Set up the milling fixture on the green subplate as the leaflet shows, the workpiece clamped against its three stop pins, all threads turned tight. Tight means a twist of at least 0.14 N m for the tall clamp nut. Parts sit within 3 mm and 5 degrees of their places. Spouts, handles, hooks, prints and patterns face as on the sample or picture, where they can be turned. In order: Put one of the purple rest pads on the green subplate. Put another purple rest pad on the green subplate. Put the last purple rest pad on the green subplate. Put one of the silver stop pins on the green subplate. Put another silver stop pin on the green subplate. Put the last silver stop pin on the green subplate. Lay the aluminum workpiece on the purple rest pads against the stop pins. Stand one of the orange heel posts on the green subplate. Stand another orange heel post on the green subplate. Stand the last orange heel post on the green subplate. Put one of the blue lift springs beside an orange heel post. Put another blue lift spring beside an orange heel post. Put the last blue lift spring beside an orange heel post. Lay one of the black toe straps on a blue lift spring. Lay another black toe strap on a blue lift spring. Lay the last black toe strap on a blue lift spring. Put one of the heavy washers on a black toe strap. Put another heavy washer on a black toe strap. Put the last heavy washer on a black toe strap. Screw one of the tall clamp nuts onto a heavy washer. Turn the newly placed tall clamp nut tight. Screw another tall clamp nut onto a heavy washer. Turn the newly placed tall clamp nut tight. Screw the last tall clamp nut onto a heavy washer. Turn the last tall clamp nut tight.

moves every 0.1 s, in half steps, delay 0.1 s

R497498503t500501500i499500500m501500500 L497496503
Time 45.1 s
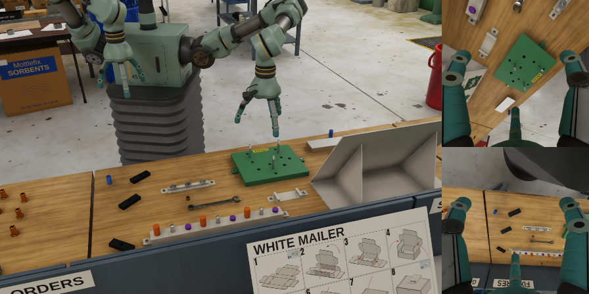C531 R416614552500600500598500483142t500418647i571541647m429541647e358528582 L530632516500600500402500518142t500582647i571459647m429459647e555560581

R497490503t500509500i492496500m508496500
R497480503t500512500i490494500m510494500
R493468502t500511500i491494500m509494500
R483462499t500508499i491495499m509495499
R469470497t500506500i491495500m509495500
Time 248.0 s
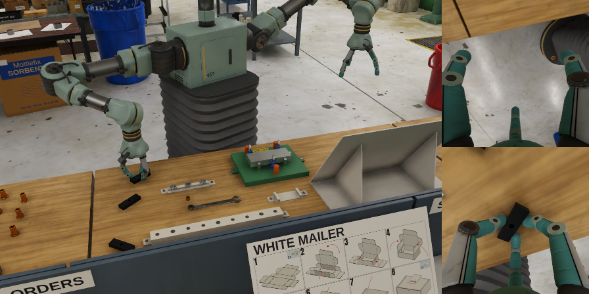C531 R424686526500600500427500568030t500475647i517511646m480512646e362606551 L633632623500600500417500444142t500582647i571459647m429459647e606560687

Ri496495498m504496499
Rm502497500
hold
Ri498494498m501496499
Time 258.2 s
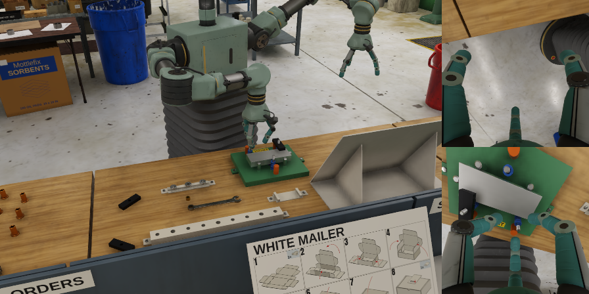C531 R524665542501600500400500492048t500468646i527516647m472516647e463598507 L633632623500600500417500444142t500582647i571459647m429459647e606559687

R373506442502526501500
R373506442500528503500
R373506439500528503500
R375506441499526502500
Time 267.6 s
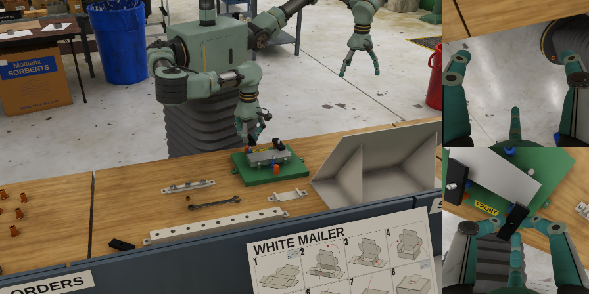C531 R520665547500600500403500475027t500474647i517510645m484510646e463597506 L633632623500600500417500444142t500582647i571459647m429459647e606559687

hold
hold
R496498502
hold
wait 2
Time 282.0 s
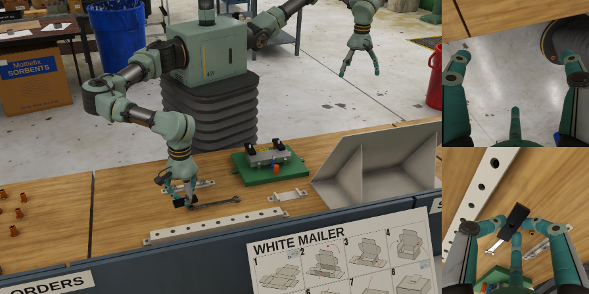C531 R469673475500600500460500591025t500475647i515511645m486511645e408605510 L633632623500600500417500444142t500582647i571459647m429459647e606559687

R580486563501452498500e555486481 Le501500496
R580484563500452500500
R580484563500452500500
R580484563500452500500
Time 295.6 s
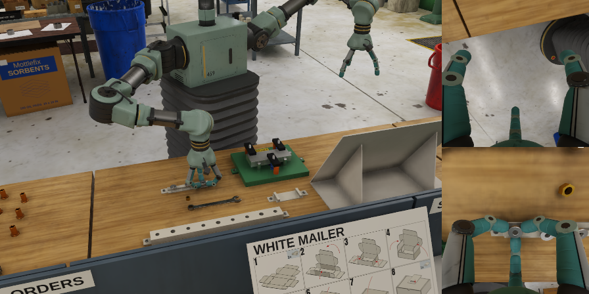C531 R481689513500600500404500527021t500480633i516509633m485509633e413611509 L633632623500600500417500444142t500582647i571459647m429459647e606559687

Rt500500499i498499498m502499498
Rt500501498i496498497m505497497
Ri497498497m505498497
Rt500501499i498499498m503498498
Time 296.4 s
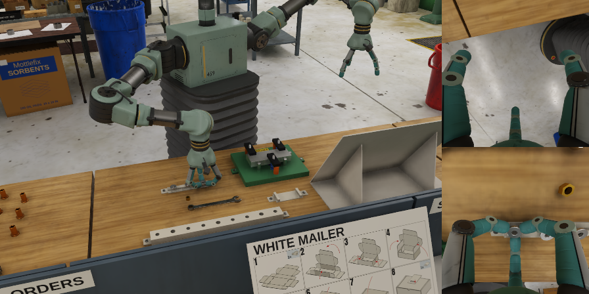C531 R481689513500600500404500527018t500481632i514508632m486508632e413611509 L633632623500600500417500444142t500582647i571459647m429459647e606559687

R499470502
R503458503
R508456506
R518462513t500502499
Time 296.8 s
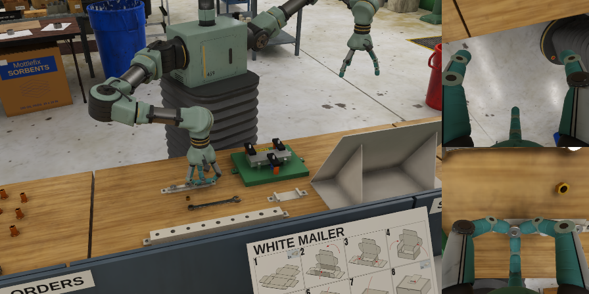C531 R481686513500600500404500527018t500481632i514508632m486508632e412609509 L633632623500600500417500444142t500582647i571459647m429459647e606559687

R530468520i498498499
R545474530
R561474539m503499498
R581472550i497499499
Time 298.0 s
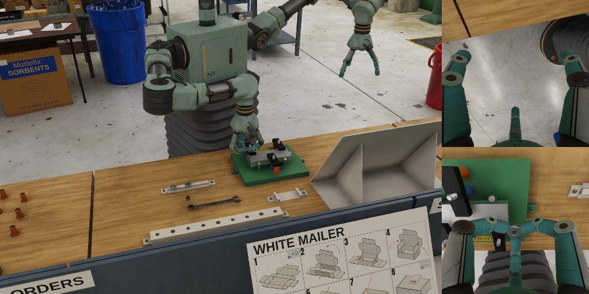C531 R519669536500600500404500527018t500481632i514508632m486508632e456603505 L633632623500600500417500444142t500582647i571459647m429459647e606559687

R606464567
R596466563
R584472556
R567484544i497498498m502498499
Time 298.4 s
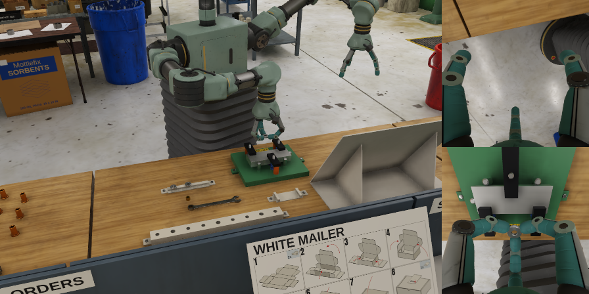C531 R537664547500600500404500527018t500481632i514508632m486508632e477600511 L633632623500600500417500444142t500582647i571459647m429459647e606559687

R552500534
R532526522
R517544511
R505552504
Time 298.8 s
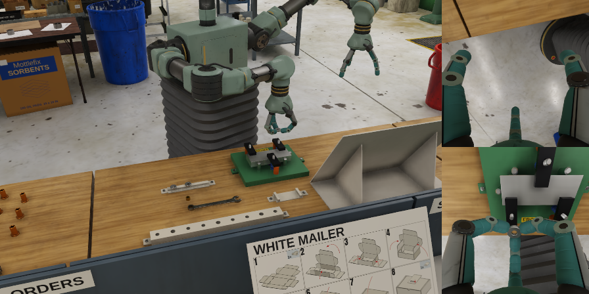C531 R548663554500600500404500527017t500481632i514508632m486508632e488600516 L633632623500600500417500444142t500582647i571459647m429459647e605559687

R499546502
R496528502
R496512502
hold
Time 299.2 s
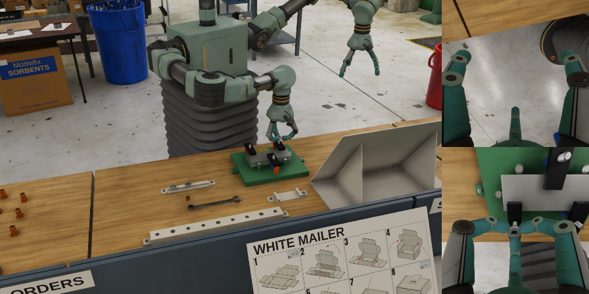C531 R549671554500600500404500527017t500481632i514508632m486508632e489605517 L633632623500600500417500444142t500582647i571459647m429459647e605559687

hold
hold
R496498499
R496500499
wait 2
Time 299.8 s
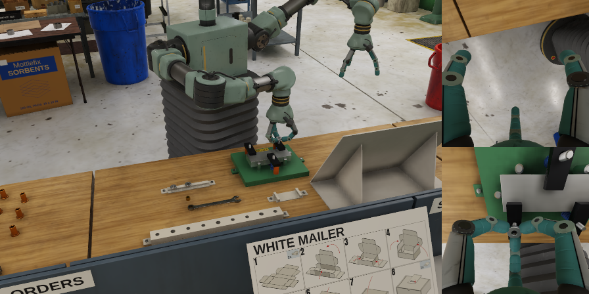C531 R548672554500600500404500527017t500481632i514508632m486508632e489606517 L633632623500600500417500444142t500582647i571459647m429459647e606559687

R497498500
Ri498497499m503499499
hold
hold
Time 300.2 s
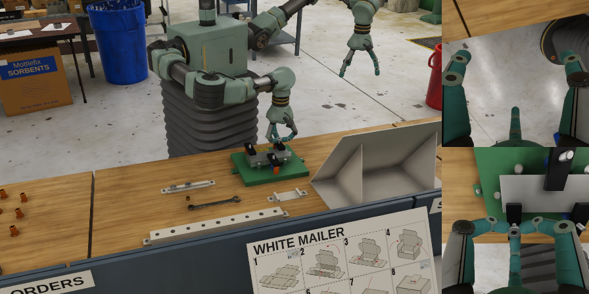C531 R548672554500600500404500527017t500481632i514508632m486508632e489606517 L633632623500600500417500444142t500582647i571459647m429459647e606559687

R497500500
R497504500
R497506500
R497506500
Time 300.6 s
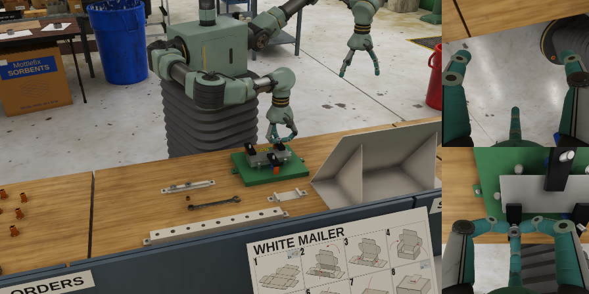C531 R548672554500600500404500527018t500481632i514507633m486508633e489606517 L633632623500600500417500444142t500582647i571459647m429459647e606559687

R497504500
hold
hold
hold
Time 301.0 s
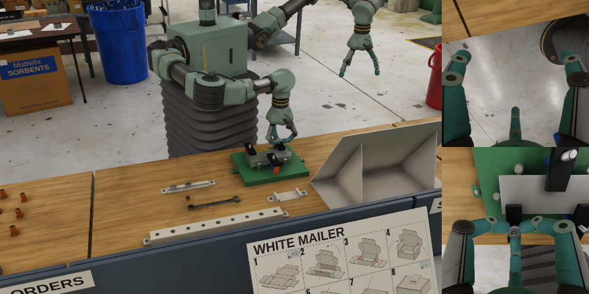C531 R548674554500600500404500527017t500481632i514507632m486508633e489607517 L633632623500600500417500444142t500582647i571459647m429459647e606559687

hold
R497498500
R497500500i497499498m502498499
hold
hold
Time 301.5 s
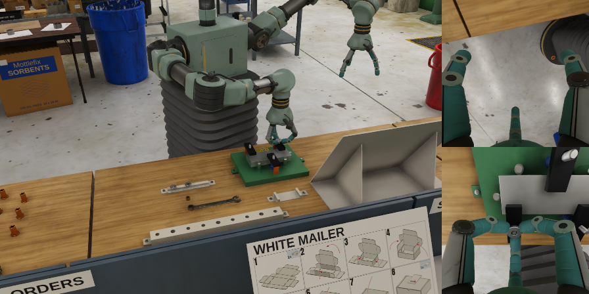C531 R548674554500600500404500527017t500481632i514507632m486508633e489607517 L633632623500600500417500444142t500582647i571459647m429459647e606559687

hold
hold
Rt500501499i499499499m502499499
Rt500501500i500500501m501500500
Rt500498500i501501500m499501500
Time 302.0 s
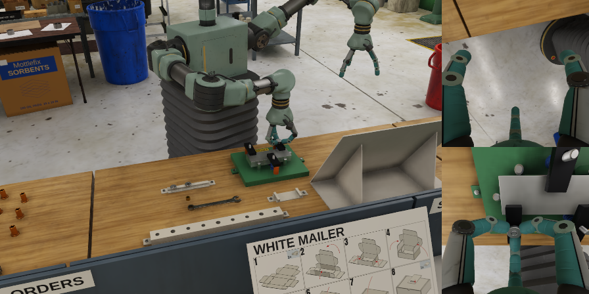C531 R548674554500600500404500527017t500481632i513508632m486508633e489607517 L633632623500600500417500444142t500582647i571459647m429459647e606559687

Rt500497500i503501500m497502500
Rt500495500i504502500m496502500
Rt500492500i508504500m492505500
Rt500495500i507505500
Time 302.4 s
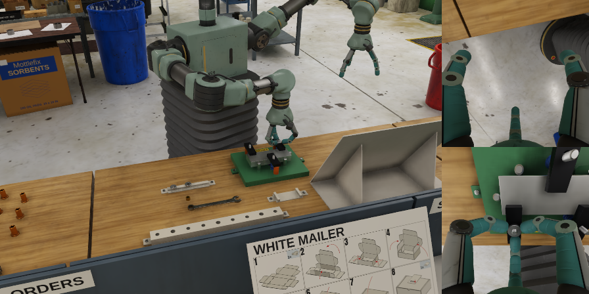C531 R548674554500600500404500527023t500478632i516509632m483509633e489607517 L633632623500600500417500444142t500582647i571459647m429459647e606559687

Rt500497500m495503499
Ri503502500
hold
hold
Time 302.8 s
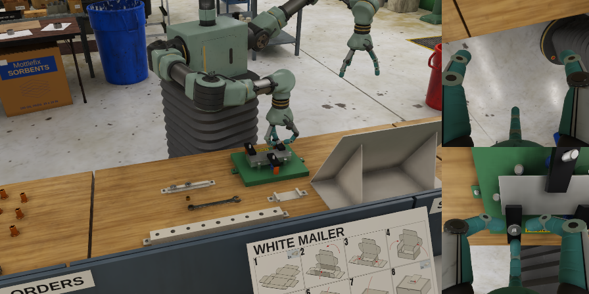C531 R548674554500600500404500527038t500473632i523513633m477513632e489607517 L633632623500600500417500444142t500582647i571459647m429459647e606559687

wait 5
R496490502
R496476502
R494458500
R490446497
R478450489
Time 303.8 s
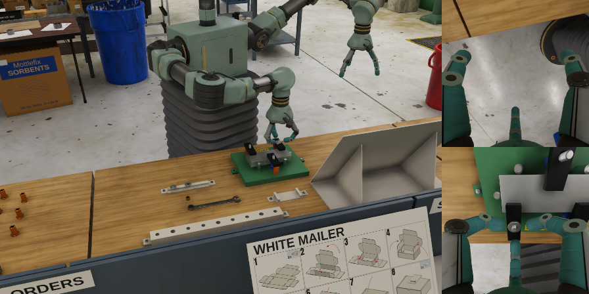C531 R548671554500600500404500527038t500473632i523514633m477513632e488605516 L633632623500600500417500444142t500582647i571459647m429459647e606559687

R463466482
R444486470
R424500459
R405510448
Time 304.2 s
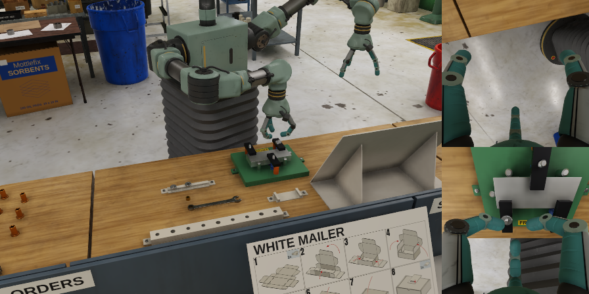C531 R544665551500600500404500527038t500473632i523514633m477513632e483601514 L633632623500600500417500444142t500582647i571459647m429459647e606559687

R392516442
R383518437
R379518436500500503500
R379518436
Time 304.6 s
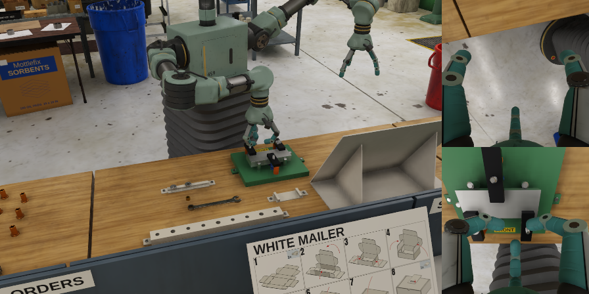C531 R529667543501600500404501527038t500473632i523514633m477513632e466602507 L633632623500600500417500444142t500582647i571459647m429459647e606559687

R379518436
R380518434
R379518436
R379518436
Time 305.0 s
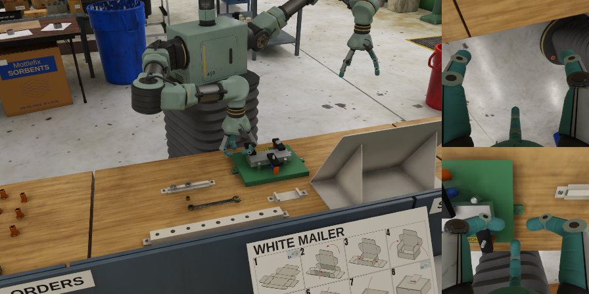C531 R509670532500600500404500527038t500473632i523514633m477513632e442602504 L633632623500600500417500444142t500582647i571459647m429459647e606559687

R379518436
R381518436
R386518440
R401514447
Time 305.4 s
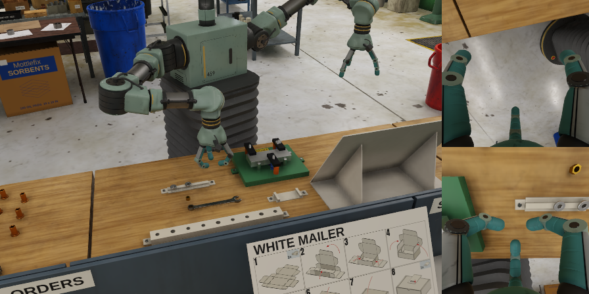C531 R487674519500600500404500527038t500473632i523514633m477513632e419603507 L633632623500600500417500444142t500582647i571459647m429459647e606559687

R419512457
R441512468
R458518478
R473524488
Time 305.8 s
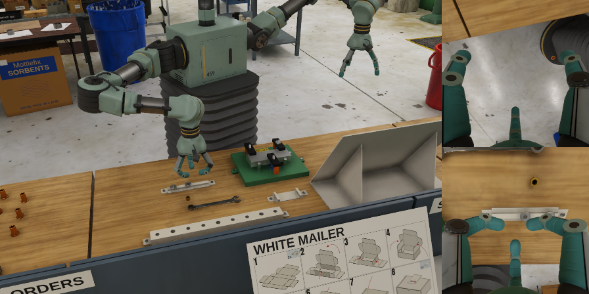C531 R473677512500600500404500527038t500473632i523514633m477513632e403604513 L632632623500600500417500444142t500582647i571459647m429459647e606559687

R485528495
R493524499
R497514500
hold
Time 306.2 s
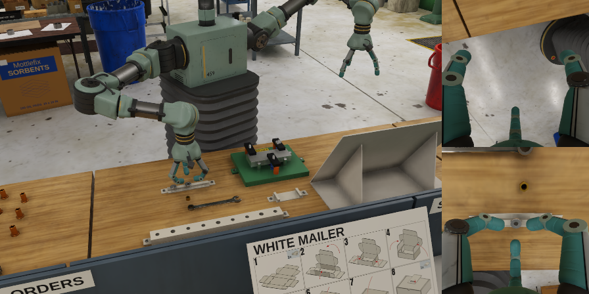C531 R469681510499600500404499527038t500473632i523514633m477513632e401606514 L633632623500600500417500444142t500582647i571459647m429459647e606559687

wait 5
R500498503
hold
hold
hold
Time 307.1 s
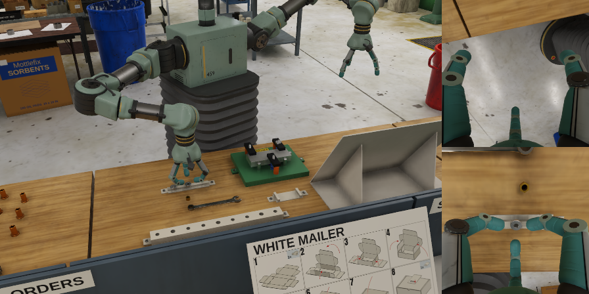C531 R469682510499600500404499527038t500473632i523514633m477513632e401606514 L633632623500600500417500444142t500582647i571459647m429459647e606559687

R497512500
R497522500
R494528500
R496524502
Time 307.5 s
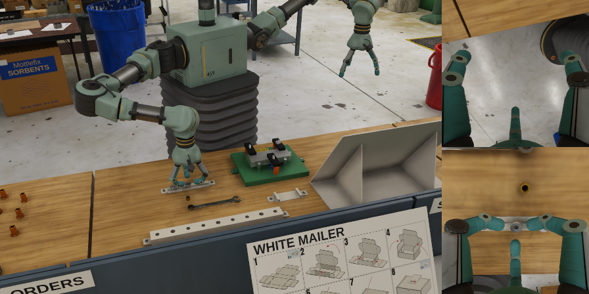C531 R469685510499600500404499527038t500473632i523514633m477513632e401607514 L633632623500600500417500444142t500582647i571459647m429459647e606559687

R496520502
R497518500
hold
hold
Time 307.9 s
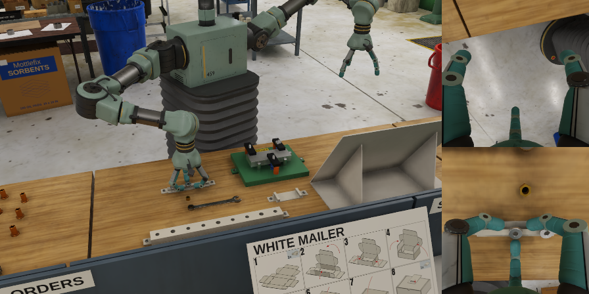C531 R469688509499600500404499527038t500473632i523514633m477513632e402609514 L633632623500600500417500444142t500582647i571459647m429459647e606559687

R499500502
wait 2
Rt500506500i496497500m504498500
hold
Ri496498500m504498500
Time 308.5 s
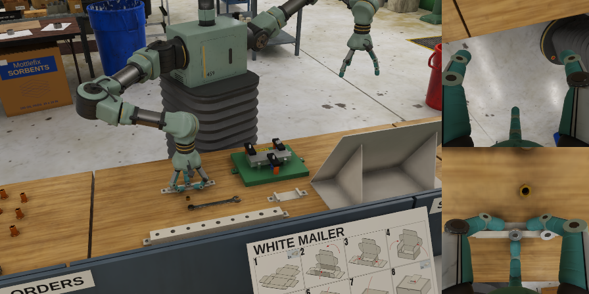C531 R469689509499600500404499527036t500474633i523513633m477513632e402609514 L633632623500600500417500444142t500582647i571459647m429459647e606559687

Rt500503500i495498500m504498500
Rt500502500i496498500m504498500
Rt500503500i496497500m504498500
Rt500503500i496497500m504497500
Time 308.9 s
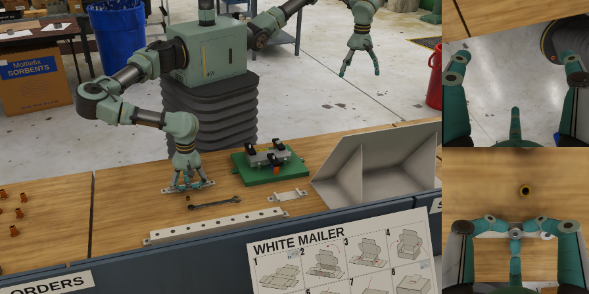C531 R469689509499600500404499527026t500479633i518511633m482511632e402609514 L633632623500600500417500444142t500582647i571459647m429459647e606559687

Rt500504500i496497500m504497500
Rt500504500i495498500m504497500
Rt500500499i498499499m502499499
Rt500501498i496498497m504498497
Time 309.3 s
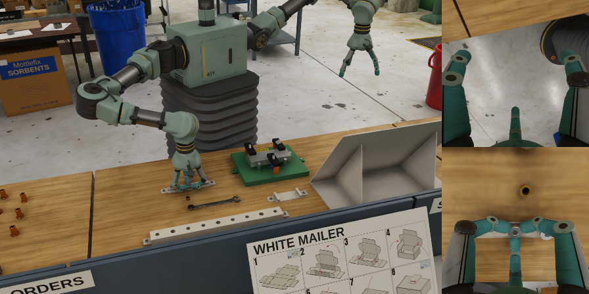C531 R469689509499600500404499527018t500483633i514508634m485508633e402609514 L633632623500600500417500444142t500582647i571459647m429459647e606559687

hold
hold
Rm503499498
Ri497498498
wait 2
R499484502
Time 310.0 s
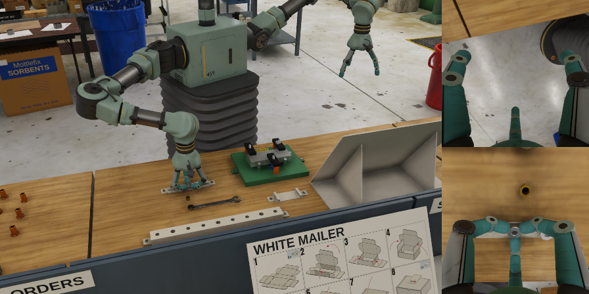C531 R469689510499600500404499527018t500482632i514508633m486508632e402609514 L633632623500600500417500444142t500582647i571459647m429459647e606559687

R499470502
R505458504
R509456511
R520462517
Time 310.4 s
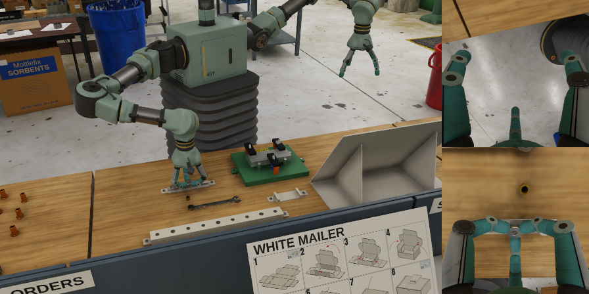C531 R469686510499600500404499527017t500482632i514507633m486508632e401608514 L633632623500600500417500444142t500582647i571459647m429459647e606559687

R530470523
R547476535
R565478547
R583474560
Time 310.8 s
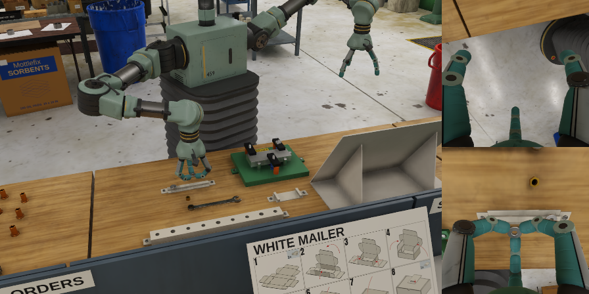C531 R473680513499600500404499527017t500482632i514507633m486508632e405606512 L633632623500600500417500444142t500582647i571459647m429459647e606559687

R596472569
R604470575e625494467
R607470578e634488472
R607468578e639490482
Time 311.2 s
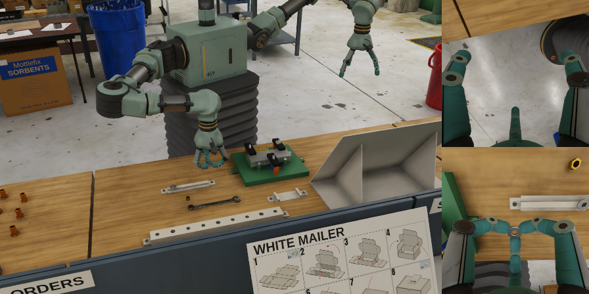C531 R486677522499600500404499527017t500482632i514507633m486508632e422606506 L633632623500600500417500444142t500582647i571459647m429459647e606559687

R607468578m502498498e641492491
R604468575
R598470570
R583476560
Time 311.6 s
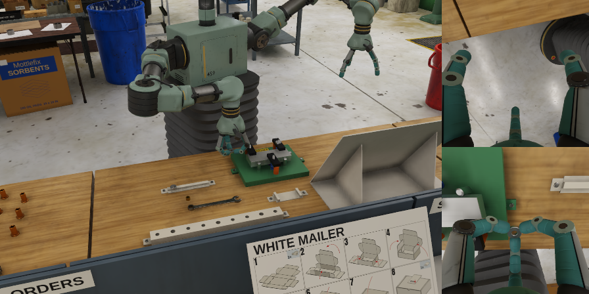C531 R507671536499600500404499527018t500482632i514507632m485508632e446604504 L633632623500600500417500444142t500582647i571459647m429459647e606559687

R564482549
R544492535
R527502523500500497500
R515514513
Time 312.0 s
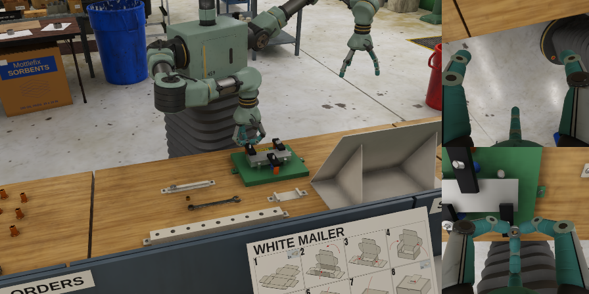C531 R520668545499600500404499527018t500482632i514507632m485508632e462603506 L633632623500600500417500444142t500582647i571459647m429459647e606559687

R505522507
R500518503
hold
hold
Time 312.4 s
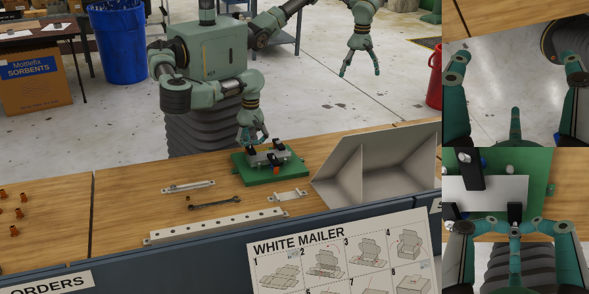C531 R522671547500600500404500527018t500482632i514507632m485508632e465605507 L633632623500600500417500444142t500582647i571459647m429459647e606559687

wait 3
R496498499
Ri498497498m503499499
hold
hold
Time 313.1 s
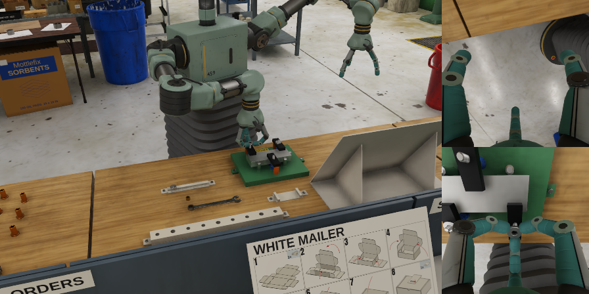C531 R522672547500600500404500527018t500482632i514507632m485508632e465606507 L633632623500600500417500444142t500582647i571459647m429459647e606559687

R496502502
R496506502t500501499i498499498m501499499
R496510502
R497510500
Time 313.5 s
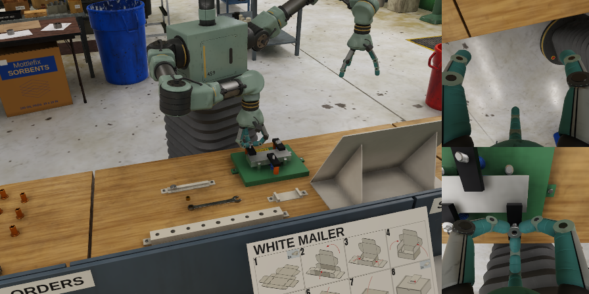C531 R522672547500600500404500527018t500482632i514507632m486508632e465606507 L633632623500600500417500444142t500582647i571459647m429459647e606559687

R497506500i498499499
hold
hold
hold
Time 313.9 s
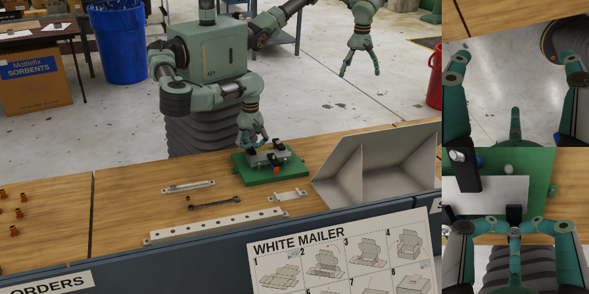C531 R522674547500600500404500527018t500481632i514507632m485508632e465607507 L633632623500600500417500444142t500582647i571459647m429459647e606559687

hold
hold
R497500500
hold
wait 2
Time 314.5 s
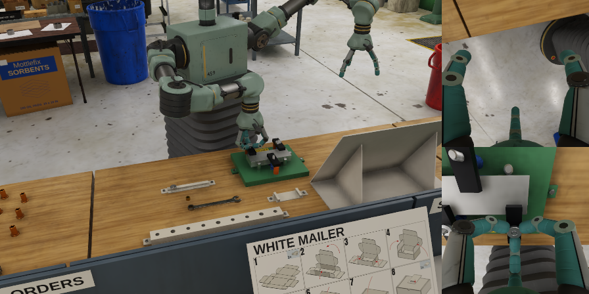C531 R522674547500600500404500527018t500481632i514507632m485508632e465607507 L633632623500600500417500444142t500582647i571459647m429459647e606559687

Ri499499499
Rt500501500i499500500m501500500
Rt500499500i501500500m499500500
Rt500498500i502501500m498501500
Rt500496500i503502500m497502500
Rt500495500i504502500m496503500
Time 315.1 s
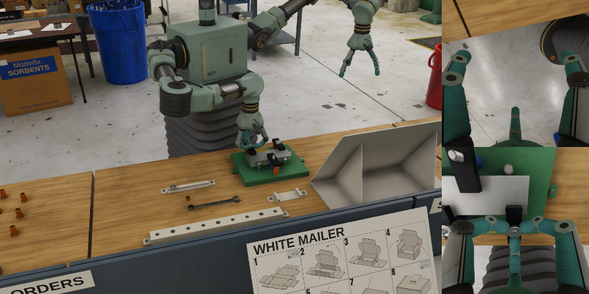C531 R522674547500600500404500527020t500480632i515507632m484508632e465607507 L633632623500600500417500444142t500582647i571459647m429459647e606559687

Rt500494500i507505500m493504500
Rm494504500
Rt500497500
hold
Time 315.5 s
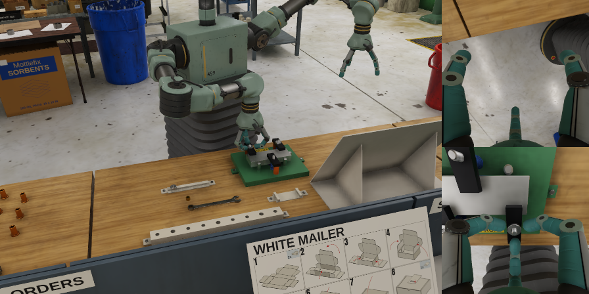C531 R522674547500600500404500527031t500475632i520511632m479511632e465607507 L633632623500600500417500444142t500582647i571459647m429459647e606559687

hold
Ri501501500
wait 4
R497494500
R497482500
R496468502
